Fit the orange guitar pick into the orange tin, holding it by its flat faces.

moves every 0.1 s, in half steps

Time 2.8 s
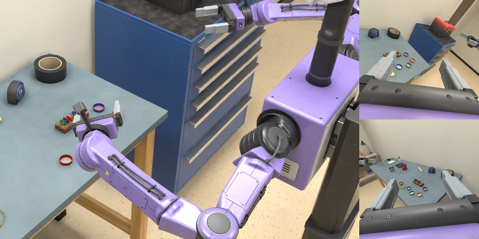C539 R533742668404507474474500597094e669738691 L462751560491522597595472515094e536751460

L452568623470462499500
L453570620470462501460
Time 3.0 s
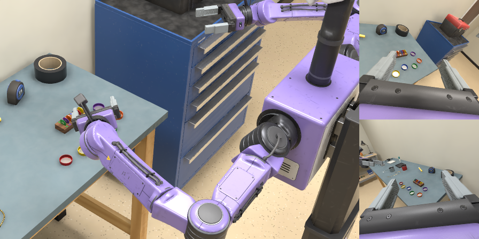C539 R533742667404507474474500597094e669738691 L458757569482531593593473527094e530747462

L466560608477470501460
L479542582486480501460
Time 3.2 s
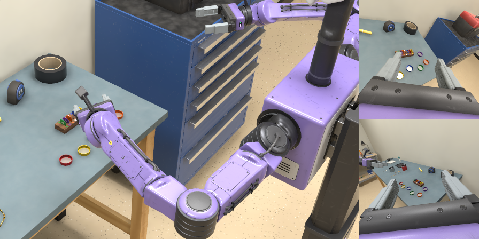C539 R533742668404507474474500597094e669738691 L455762579474538589590476537058e524743466

L487526548492486501460e467454530
L490518528494490500460e478454522
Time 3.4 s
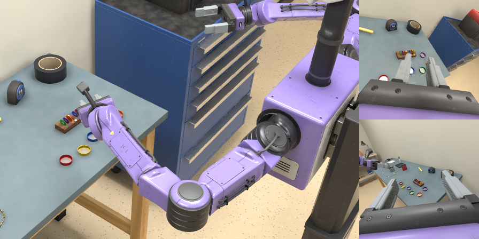C539 R533742668404507474474500597094e669738691 L454765584470540587588477541019e521741469

L490514517494490500487e487430520
L487514512494490500500e488420524
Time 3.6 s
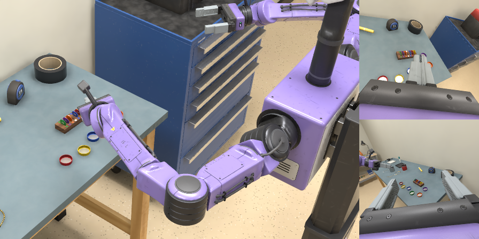C539 R533742667404507474474500597094e669738691 L453766586469541586587477543003e519737471

L487516510494490500500e491424525
L486516512494490500500
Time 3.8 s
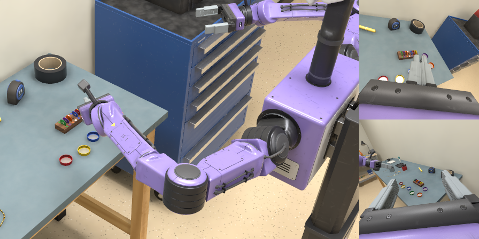C539 R533742668404507474474500597094e670738691 L453767587466543584586478546003e518731473

L489516515494492500500
L490514517494494500500
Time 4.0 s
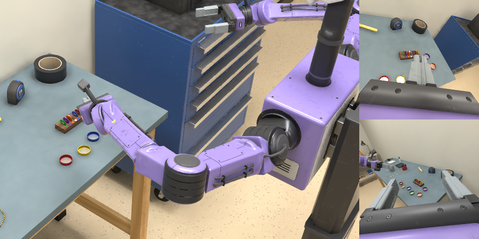C539 R533742668404507474474500597094e670738691 L451769588464544582585479548003e517726476

L490516519494494500500
L487528533491488499500
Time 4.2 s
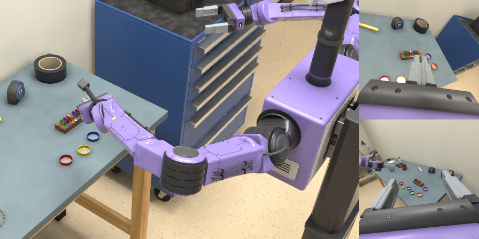C539 R533742667404507474474500597094e669738691 L451770590463545581584480550003e516722478

L478548554485482500500
L471570572478474498500
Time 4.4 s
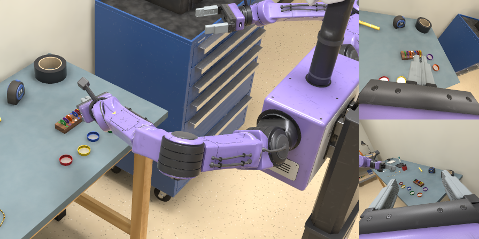C539 R533741667404507474474500597094e669738691 L449773593460548578582481553003e514714486

L466590582474470500500e476386736
L464602588472466500500e487426753
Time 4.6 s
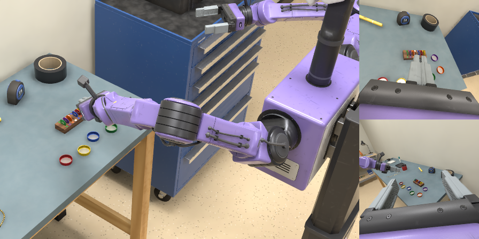C539 R533742667404507474474500597094e669738691 L447779599455553572578484561003e512703503

L467612584470464501500e500470752
L470612576472464500500e513506738
